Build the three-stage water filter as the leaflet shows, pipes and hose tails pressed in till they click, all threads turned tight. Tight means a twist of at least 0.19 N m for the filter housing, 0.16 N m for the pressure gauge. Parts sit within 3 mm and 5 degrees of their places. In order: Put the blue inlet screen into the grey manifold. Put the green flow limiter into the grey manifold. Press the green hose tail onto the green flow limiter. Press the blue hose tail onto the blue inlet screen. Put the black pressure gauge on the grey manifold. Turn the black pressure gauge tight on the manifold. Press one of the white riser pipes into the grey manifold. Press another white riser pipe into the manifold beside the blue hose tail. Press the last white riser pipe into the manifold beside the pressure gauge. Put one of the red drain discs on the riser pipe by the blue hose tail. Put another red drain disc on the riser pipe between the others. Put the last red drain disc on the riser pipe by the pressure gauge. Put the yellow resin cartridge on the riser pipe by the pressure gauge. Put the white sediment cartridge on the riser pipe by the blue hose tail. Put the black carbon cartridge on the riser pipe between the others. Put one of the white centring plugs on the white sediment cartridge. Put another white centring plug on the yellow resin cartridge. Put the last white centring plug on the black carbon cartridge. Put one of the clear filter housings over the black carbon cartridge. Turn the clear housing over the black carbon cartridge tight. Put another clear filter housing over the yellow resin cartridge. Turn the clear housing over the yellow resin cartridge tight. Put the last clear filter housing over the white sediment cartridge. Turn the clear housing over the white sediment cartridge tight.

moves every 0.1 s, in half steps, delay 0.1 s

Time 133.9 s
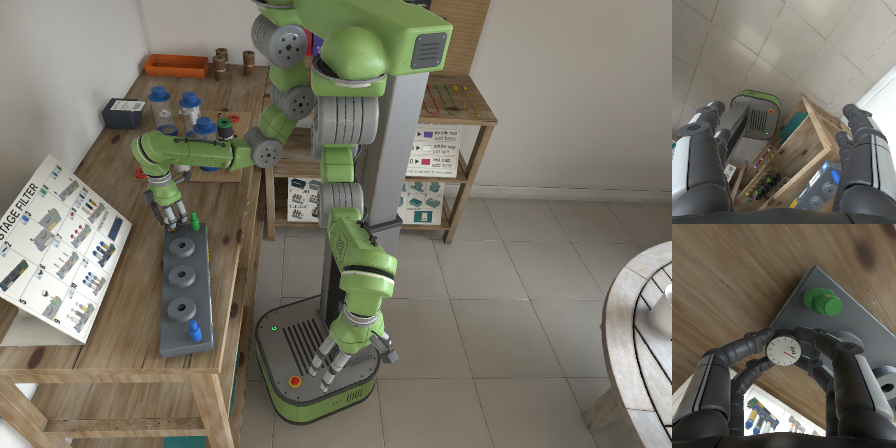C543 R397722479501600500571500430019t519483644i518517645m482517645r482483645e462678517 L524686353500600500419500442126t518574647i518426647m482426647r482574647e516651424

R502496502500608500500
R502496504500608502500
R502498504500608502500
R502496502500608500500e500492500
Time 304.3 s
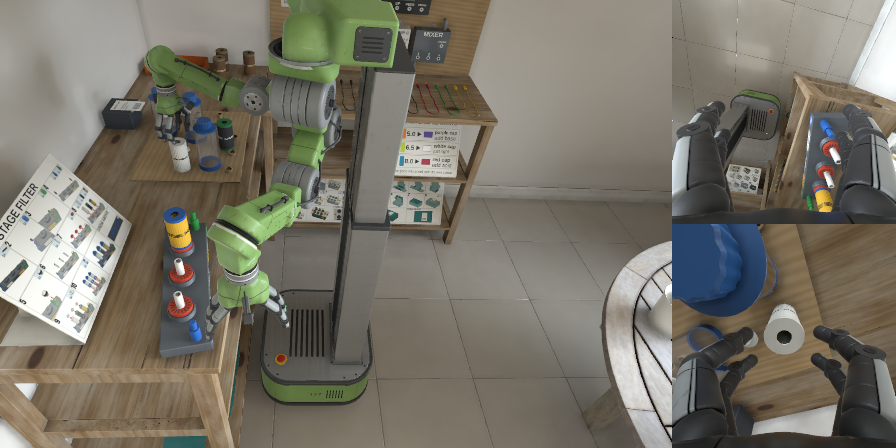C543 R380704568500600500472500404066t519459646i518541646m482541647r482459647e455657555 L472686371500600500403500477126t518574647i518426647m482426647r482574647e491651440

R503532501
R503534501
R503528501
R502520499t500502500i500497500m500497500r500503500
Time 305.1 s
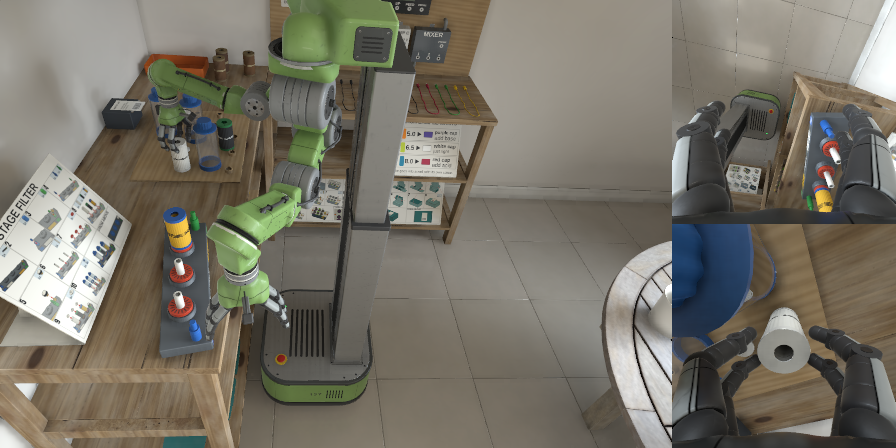C543 R380714567500600500472500404056t519463646i518535646m482535646r482465646e455661555 L472686371500600500403500477126t518574647i518426647m482426647r482574647e491651440

Rt500503500i500497500m500497500r500503500
Rt500509500i500490500m500490500r500510500
Rt500512500i500489500m500489500r500512500
Rt500502500i500497500m500496500r500504500
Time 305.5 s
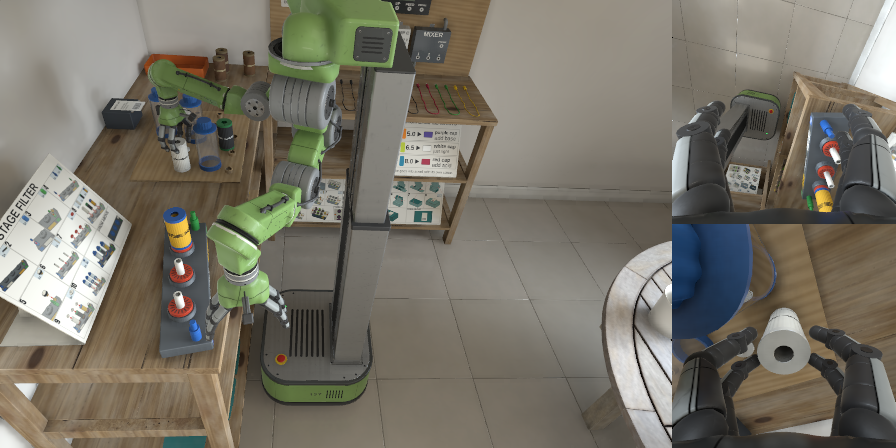C543 R380714567500600500472500404049t519467646i518532646m482532647r482468647e456661555 L472686371500600500403500477126t518574647i518426647m482426647r482574647e491651440

Rt500505499i500491498m500491498r500509498
Rt500509497i500484496m500484495r500516495
Rt500513497i500481495m500480494r500520494
Rm500482495
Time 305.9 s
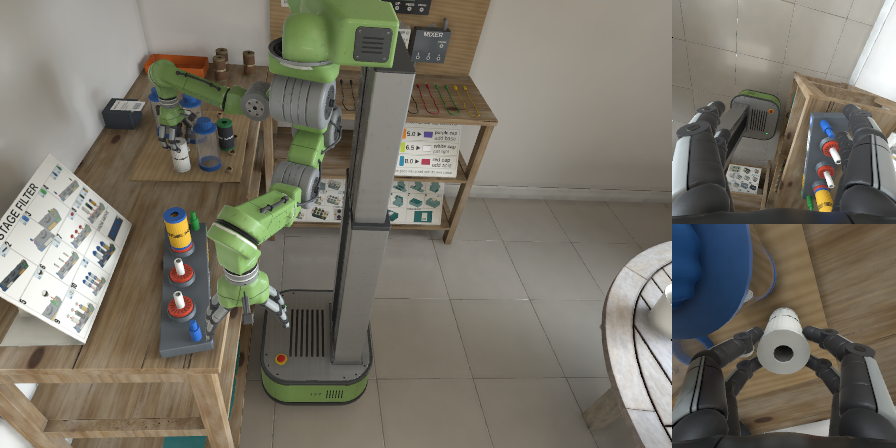C543 R380714567500600500472500404040t519471646i518527646m482528646r482471646e456661555 L472686371500600500403500477126t518574647i518426647m482426647r482574647e491651440

hold
hold
R502486499
R500470496
R496450480
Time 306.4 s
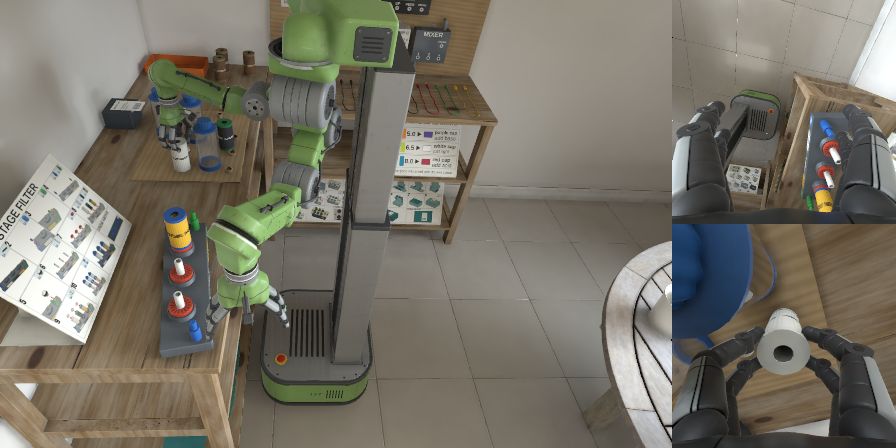C543 R380712567500600500472500404039t519472646i518527646m482527646r482471646e455660554 L472686371500600500403500477126t518574647i518426647m482426647r482574647e491651440

R491432459500498500500
R499422444
R509420436
R514424433
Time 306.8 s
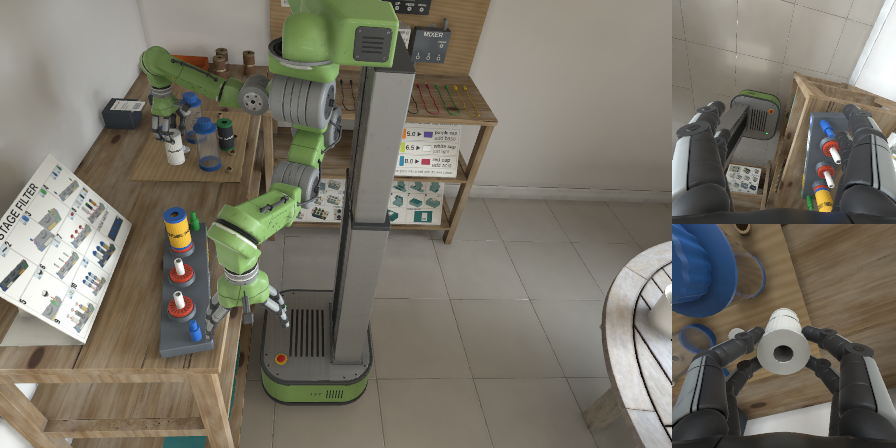C543 R379700560500600500473500404039t519472646i518527646m482527646r482471646e454654552 L472686371500600500403500477126t518574647i518426647m482426647r482574647e491651440

R512430439499502498500
R511444449
R508458459
R506472474
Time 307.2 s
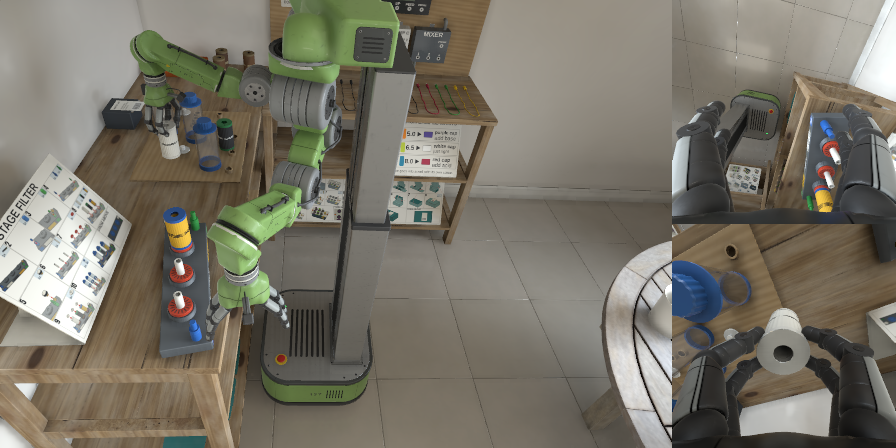C543 R382684545500600501472500404039t519472646i518527646m482527646r482471646e455643547 L472686371500600500403500477126t518574647i518426647m482426647r482574647e491651440

R505482484
R503492494
hold
hold
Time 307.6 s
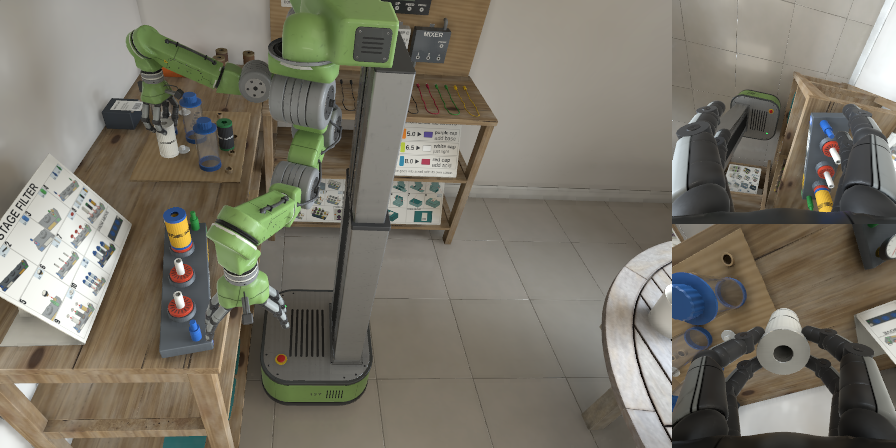C543 R382681542500600500472500404039t519472646i518527646m482527646r482471646e455641546 L472686371500600500403500477126t518574647i518426647m482426647r482574647e491651440

B498503502
B493512508
B486525515
B479536522
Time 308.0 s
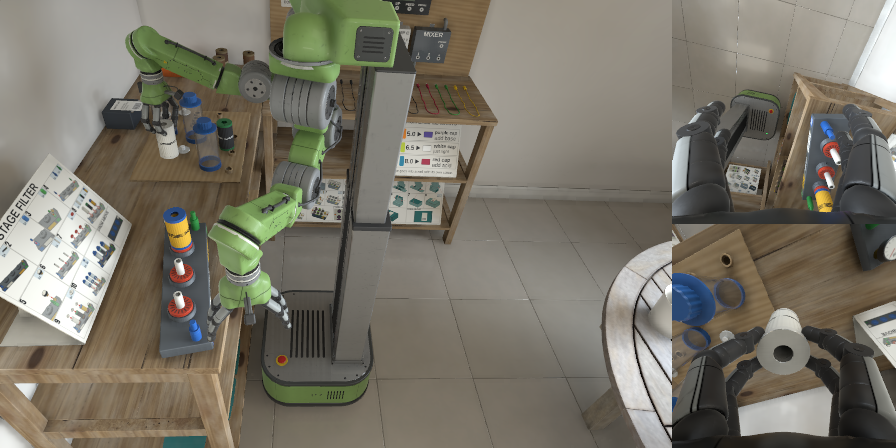C543 R382681540501600500473500404039t519472646i518527646m482527646r482471646e456641544 L474686370500600500403500476126t518574647i518426647m482426647r482574647e493651438

B474545528
B471550532
B470550532
B472546530
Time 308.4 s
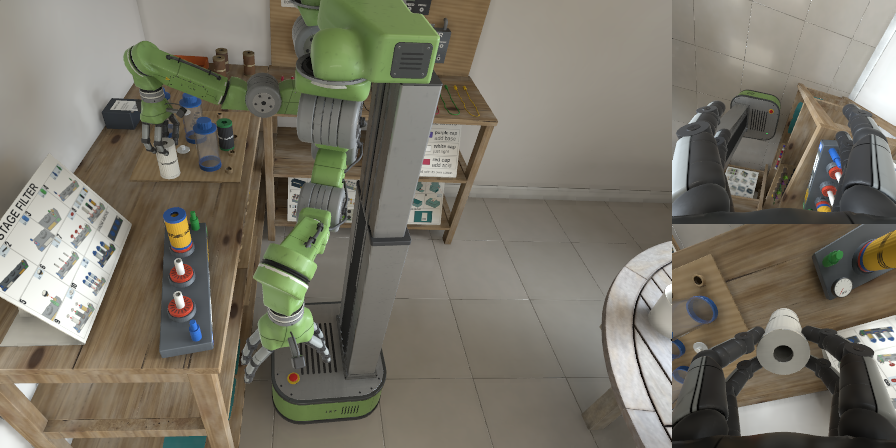C543 R394681505500600500482500402039t519472646i518527646m482527646r482471646e468641515 L501686344500600500406500467126t518574647i518426647m482426647r482574647e516651413

B477539525
R496502517498500501500 B483530519
R494502513 B490517511
hold
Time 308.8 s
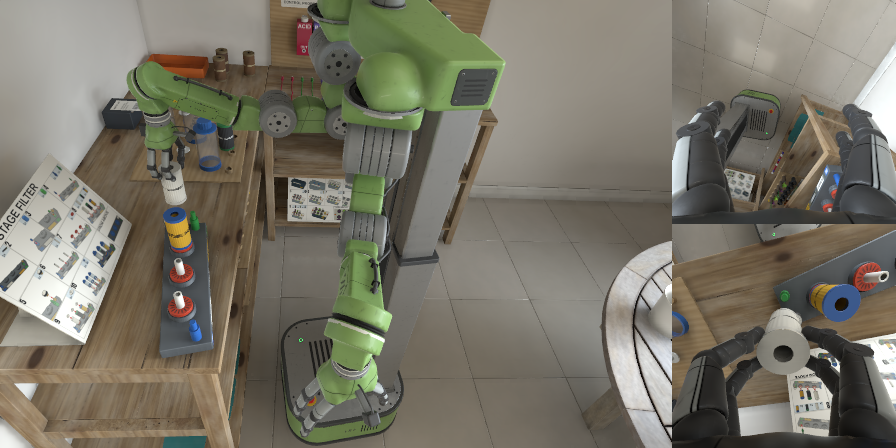C543 R404680482499600500489500401039t519472646i518527646m482527646r482471646e475642499 L522686329500600500408500460126t518574647i518426647m482426647r482574647e529651401

R494504506
hold
hold
hold
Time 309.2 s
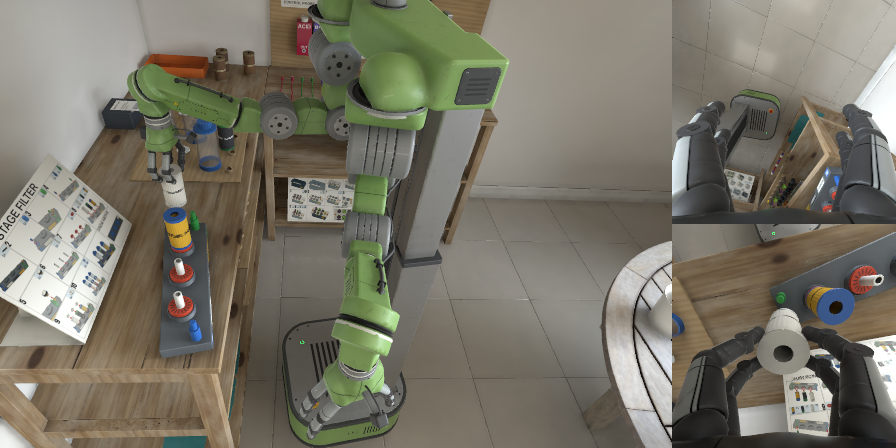C543 R403681483500600500489500401039t519472646i518527646m482527646r482471646e475642499 L521686330500600500408500460126t518574647i518426647m482426647r482574647e529651400

hold
hold
hold
hold
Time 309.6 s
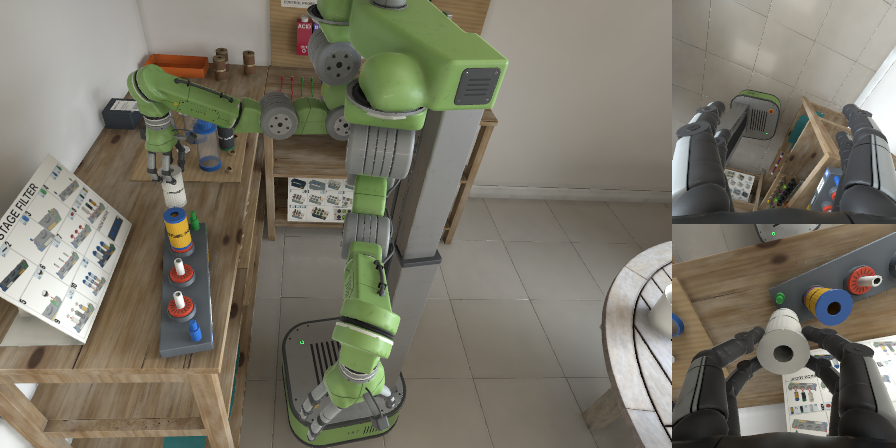C543 R404681481500600500489500401039t519472646i518527646m482527646r482471646e475641499 L522686329500600500408500460126t518574647i518426647m482426647r482574647e529651400

hold
E505499
E524497
E549493
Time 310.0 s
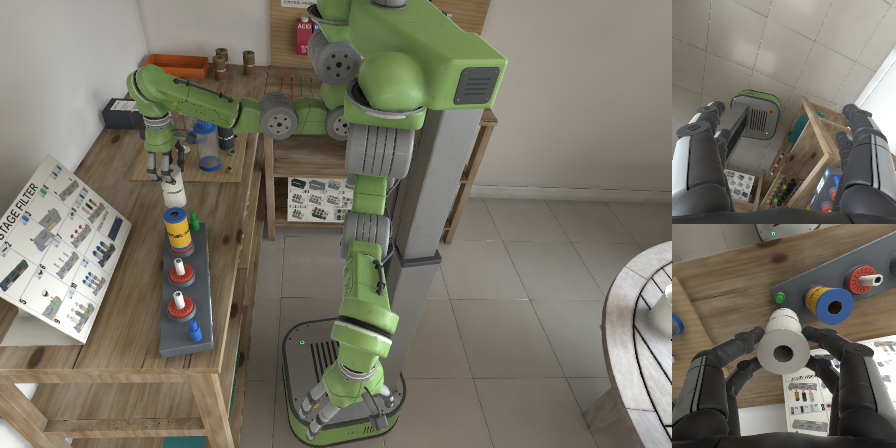C543 R403681482500600500489500401039t519472646i518527646m482527646r482471646e475641499 L522686329500600500408500460126t518574647i518426647m482426647r482574647e529651400

E565491
E560492
hold
hold
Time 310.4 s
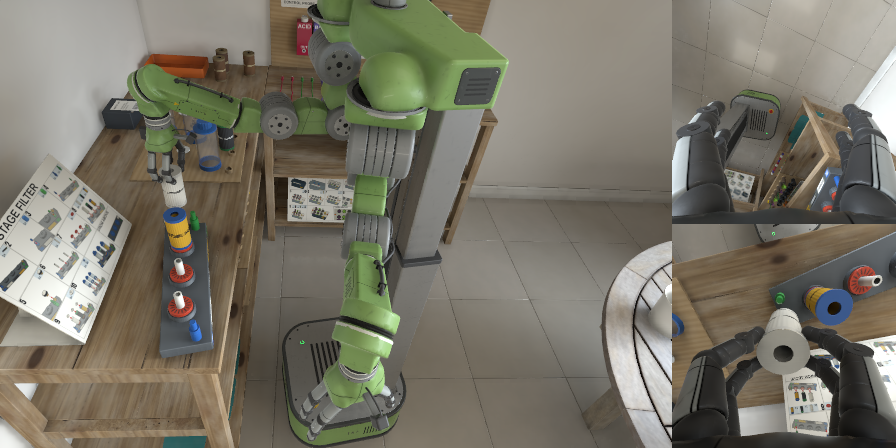C543 R404681482500600500489500401039t519472646i518527646m482527646r482471646e475641499 L522686329500600500408500460126t518574647i518426647m482426647r482574647e529651400

Rt499511497i501483495m501484496r501519495
hold
hold
hold
hold
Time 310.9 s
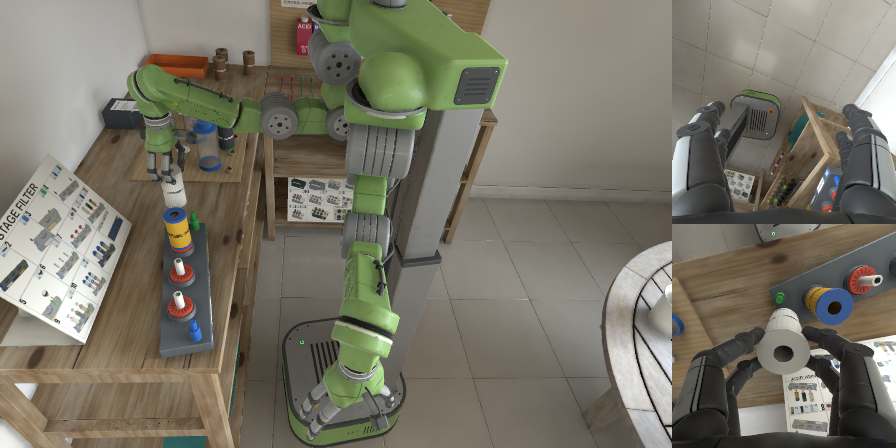C543 R404681482500600500489500401040t518472646i518527646m482528646r482471646e475641499 L522686329500600500408500460126t518574647i518426647m482426647r482574647e529651400

R492496492
R479494481502500502500
R461492461504502502500
R446490443504502502500
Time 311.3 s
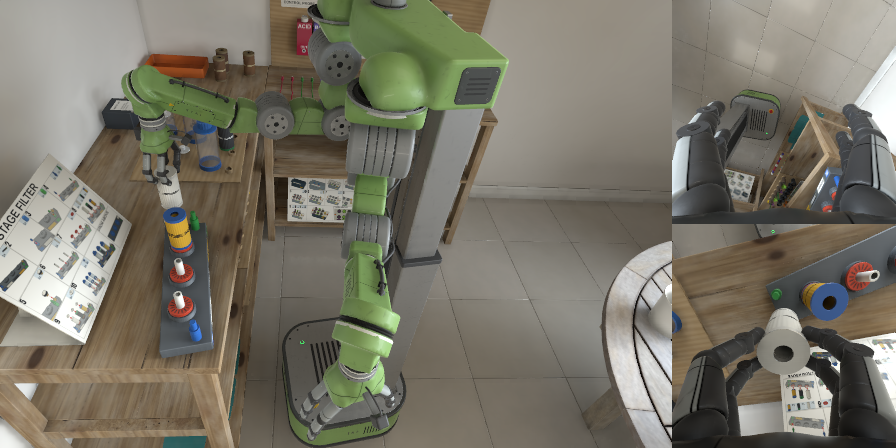C543 R400680479499600501489501401040t518472646i518527646m482528646r482471646e473641498 L522686329500600500408500460126t518574647i518426647m482426647r482574647e529651400

R448486423504500504500e447472455
R461486409502500506500e459472451
R491486400
R519490397
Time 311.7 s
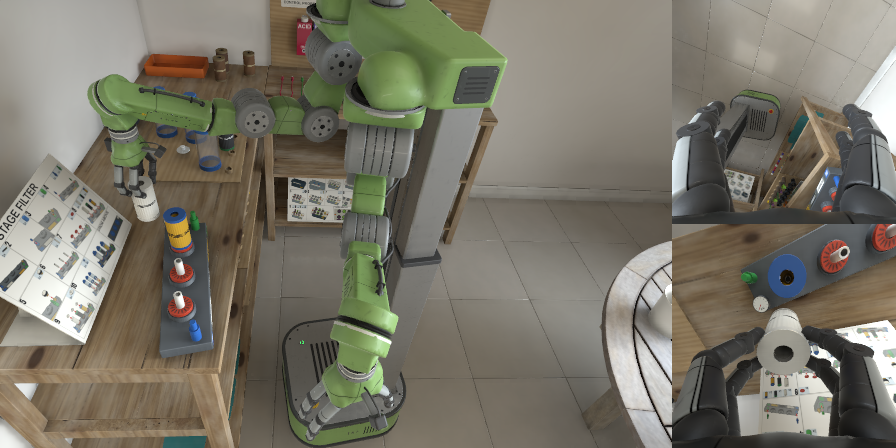C543 R391678458498600504488504401040t518472646i518527646m482528646r482471646e461634486 L522686329500600500408500460126t518574647i518426647m482426647r482574647e529651400

R539494401500498502500
R549498405
R555502406502498498500
R557506410504500496500e513496452
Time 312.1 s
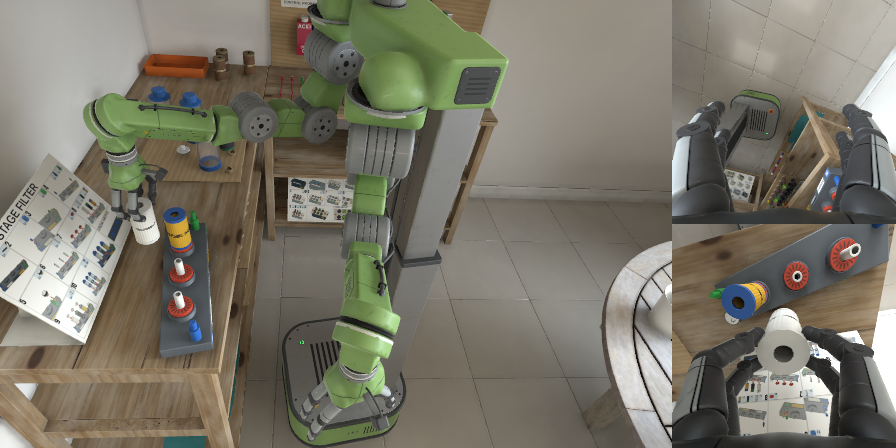C543 R401678436498600506489506401040t518472646i518527646m482528646r482471646e464631476 L522686329500600500408500460126t518574647i518426647m482426647r482574647e529651400

R560508414502500496500e515500456
R564510416498500496500e519498461
R564508422494500498500
R560510432492500500500
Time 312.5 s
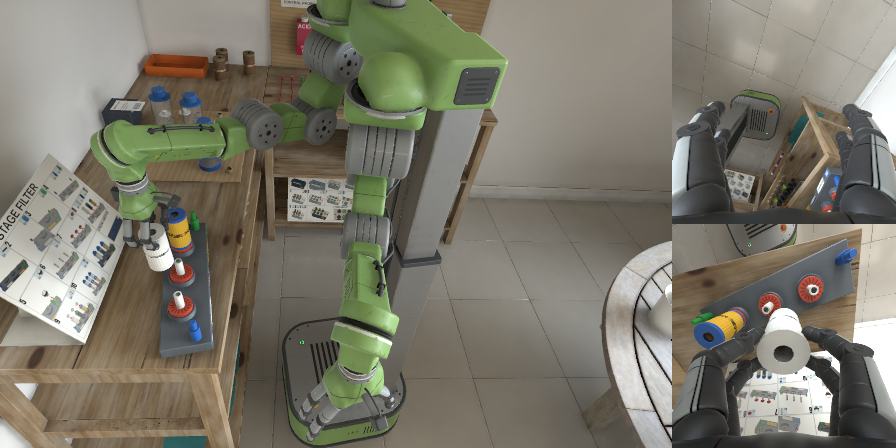C543 R412680419500600507489507401040t518472646i518527646m482528646r482471646e467631469 L522686329500600500408500460126t518574647i518426647m482426647r482574647e529651400

R551512447490500500500
R539514461490500500500
R523514479
R512514492
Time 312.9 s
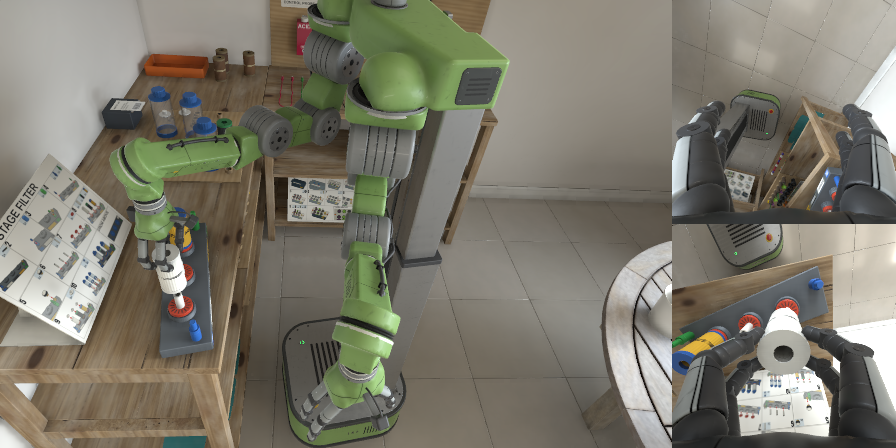C543 R423683408500600501489501401040t518472646i518527646m482528646r482471646e473634465 L522686329500600500408500460126t518574647i518426647m482426647r482574647e529651401

R504512498498500500500
R502508502
R502504504
hold
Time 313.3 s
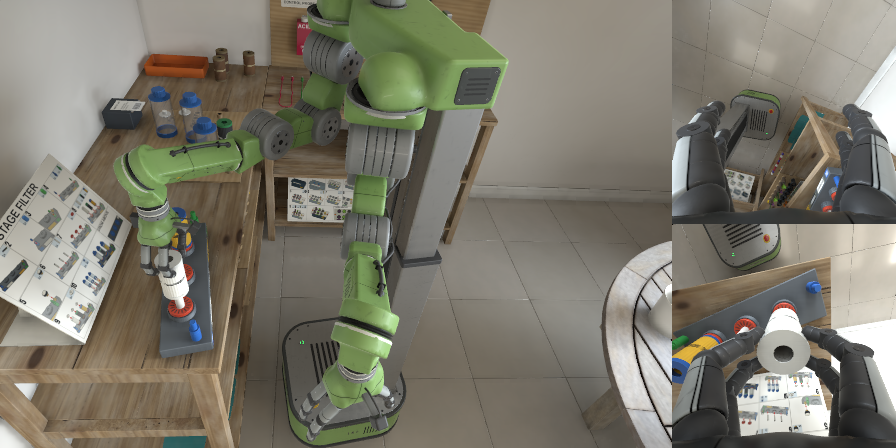C543 R423686407500600500489500401040t518472646i518527646m482528646r482471646e473635465 L522686329500600500408500460126t518574647i518426647m482426647r482574647e529651400

R502500502
R502500502
R502500502
R502500504
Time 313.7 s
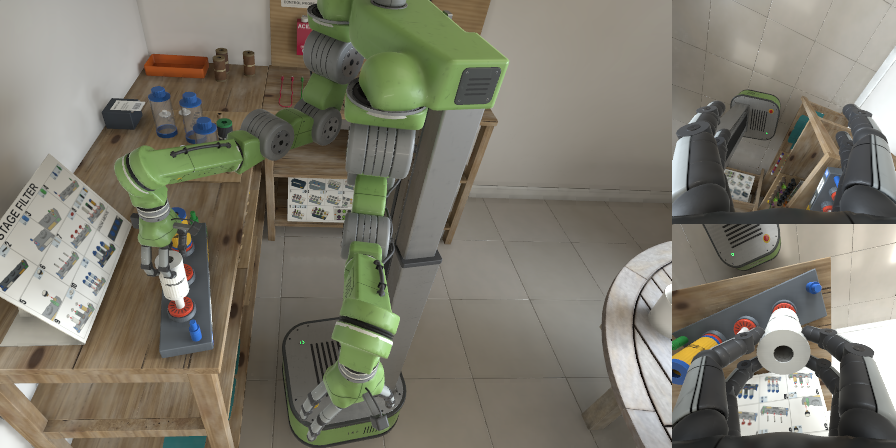C543 R423686407500600500489500401040t518472646i518527646m482528646r482471646e473635465 L522686329500600500408500460126t518574647i518426647m482426647r482574647e529651401

R502500504
hold
hold
R502508502
R500516504
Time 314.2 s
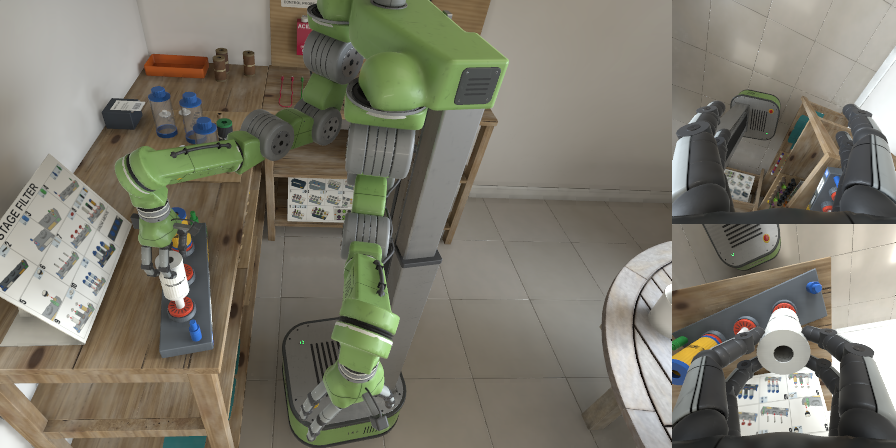C543 R423686407500600500489500401040t518472646i518527646m482528646r482471646e473635465 L522686329500600500408500460126t518574647i518426647m482426647r482574647e529651401

R502518504
R502514504
R502510502
R502506502
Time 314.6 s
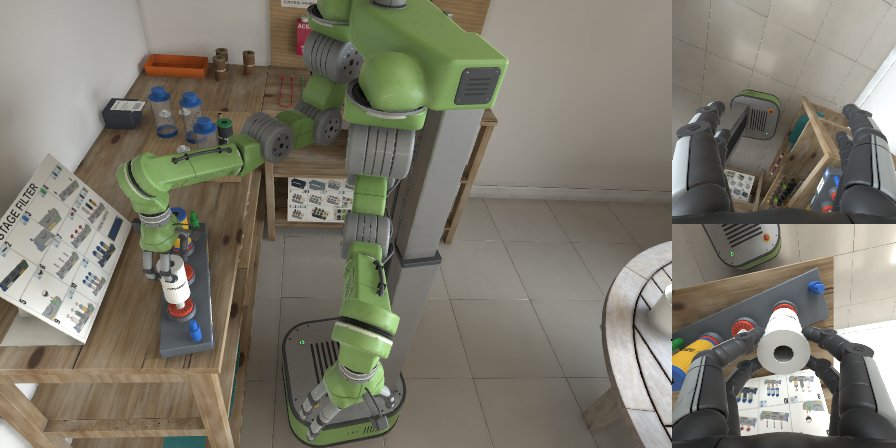C543 R423690407500600500489500401040t518472646i518527646m482528646r482471646e473637466 L522686329500600500408500460126t518574647i518426647m482426647r482574647e529651400

R502502502
hold
hold
R502506504
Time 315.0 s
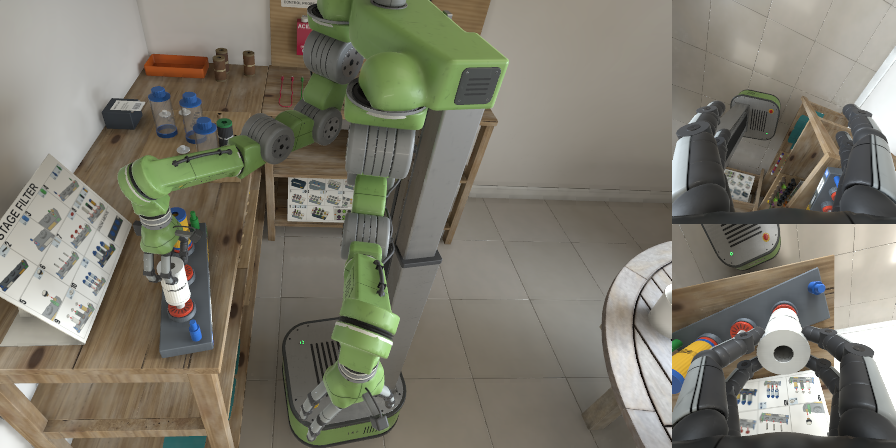C543 R423691407500600500489500401040t518472646i518527646m482528646r482471646e473638466 L522686329500600500408500460126t518574647i518426647m482426647r482574647e529651400

R502516504
R502528502
R502532502
R502528502
